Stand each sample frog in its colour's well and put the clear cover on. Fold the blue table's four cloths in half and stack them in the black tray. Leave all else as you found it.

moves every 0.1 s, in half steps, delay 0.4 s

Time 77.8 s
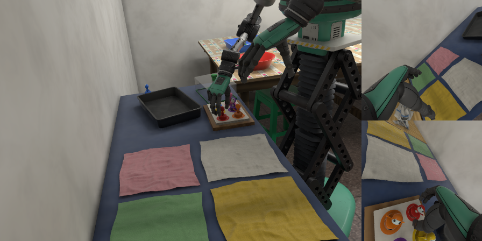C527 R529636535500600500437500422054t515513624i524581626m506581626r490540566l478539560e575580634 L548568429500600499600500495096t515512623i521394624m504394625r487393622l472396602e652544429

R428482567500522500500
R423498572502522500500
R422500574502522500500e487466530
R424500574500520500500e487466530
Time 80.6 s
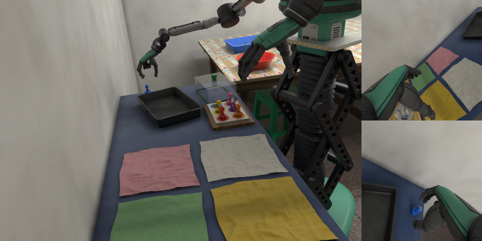C527 R444624633500600499401500512054t515512624i524581626m506581626r490540566l478539560e552561640 L548568429500600499600500495096t515512623i521394624m504394625r487393622l472396602e652544429

R492524511
R497520504
R500514500
R500506500
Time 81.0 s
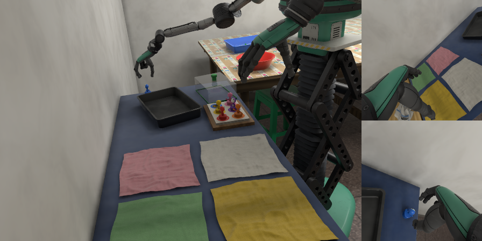C527 R439626640500600499402500519054t515512624i524581626m506581626r490540566l478539560e546560634 L548568429500600499600500495096t515512623i521394624m504394625r487393622l472396602e652544429

hold
hold
R500500500
hold
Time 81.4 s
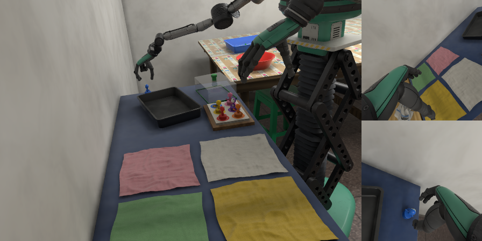C527 R438629641500600500402500520054t515512624i524581626m506581625r490540566l478539560e544560631 L548568429500600499600500495096t515512623i521394624m504394625r487393622l472396602e652544429

R500504500 L500504500
R500518500e500520498 L500518500502500498500e496522501
R502536500e503544496 L500536500e494544501
R502556500e501560494 L500554500e496558501
R498554500e499558492 L498554500e500556500
R498548502e499554496 L498548498e500550498
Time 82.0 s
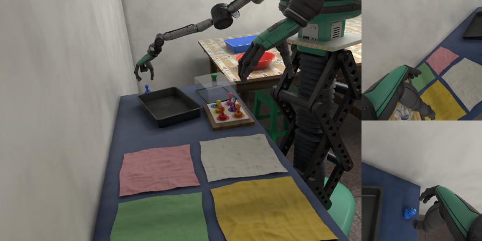C527 R438630641500600500402500519054t515512624i524581626m506581626r490540566l478539560e543560630 L548568429500600499600500495096t515512623i521394624m504394625r487393622l472396602e652544429

R500542500e502554500 L500542500e498546498
R500540500e504554503 L502538500e498546498
R500530500e505556505 L502530500e499544496
R500516500e507542505 L502516500e497532495
